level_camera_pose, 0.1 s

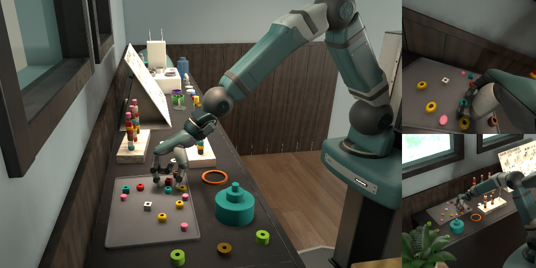R -83 424 689, -5 94 -34, -99 0 15, 13, tips 16 27 124, 16 67 125, 6 43 74. Base. Camera 454, 0 39 92, 100 0 0
R479606422495594466401500515013t500500500i500500500m500500500 B500500500

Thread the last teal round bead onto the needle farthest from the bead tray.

R479608422495594466401500515013
